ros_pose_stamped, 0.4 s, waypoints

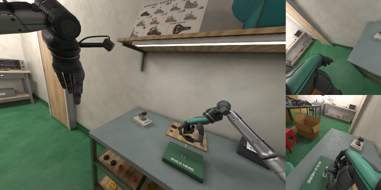R 370 -465 968, -19 35 -92, 88 48 0, 22, tips 17 21 107, 17 72 108, 6 45 63, -10 43 56, -22 42 51. L 563 -28 1164, 0 0 -100, -100 0 0, 96, tips 15 12 123, 21 -106 124, 4 -106 125, -13 -107 122, -28 -104 102. Base. Camera 172 -48 1281, 81 -52 -27, -51 -85 10
right_pose: {position: {x: 0.3696, y: -0.4649, z: 0.9676}, orientation: {x: -0.499, y: -0.842, z: -0.106, w: 0.175}}
right_gripper: {position: 0.0221}
right_thumb: {thumb_x: 0.0175, thumb_y: 0.0213, thumb_z: 0.1074}
right_index: {index_x: 0.0166, index_y: 0.0719, index_z: 0.1076}
right_middle: {middle_x: 0.0061, middle_y: 0.0448, middle_z: 0.0630}
right_ring: {ring_x: -0.0101, ring_y: 0.0432, ring_z: 0.0559}
right_little: {little_x: -0.0219, little_y: 0.0417, little_z: 0.0512}
left_pose: {position: {x: 0.5632, y: -0.0279, z: 1.1643}, orientation: {x: 0.707, y: -0.707, z: 0.000, w: 0.000}}
left_gripper: {position: 0.0960}
left_thumb: {thumb_x: 0.0151, thumb_y: 0.0120, thumb_z: 0.1231}
left_index: {index_x: 0.0211, index_y: -0.1057, index_z: 0.1242}
left_middle: {middle_x: 0.0040, middle_y: -0.1062, middle_z: 0.1253}
left_ring: {ring_x: -0.0125, ring_y: -0.1069, ring_z: 0.1216}
left_little: {little_x: -0.0281, little_y: -0.1044, little_z: 0.1022}
base: {forward: 0.0000, left: 0.0000, turn_left: 0.000}

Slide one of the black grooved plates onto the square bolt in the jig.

right_pose: {position: {x: 0.3575, y: -0.4443, z: 0.9616}, orientation: {x: -0.493, y: -0.846, z: -0.100, w: 0.176}}
right_gripper: {position: 0.0065}
right_thumb: {thumb_x: 0.0184, thumb_y: 0.0429, thumb_z: 0.0987}
right_index: {index_x: 0.0205, index_y: 0.0509, index_z: 0.0976}
right_middle: {middle_x: 0.0062, middle_y: 0.0449, middle_z: 0.0630}
right_ring: {ring_x: -0.0102, ring_y: 0.0434, ring_z: 0.0557}
right_little: {little_x: -0.0214, little_y: 0.0413, little_z: 0.0515}
left_pose: {position: {x: 0.5632, y: -0.0278, z: 1.1643}, orientation: {x: 0.707, y: -0.707, z: 0.000, w: 0.000}}
base: {forward: 0.0000, left: -0.0001, turn_left: 0.000}
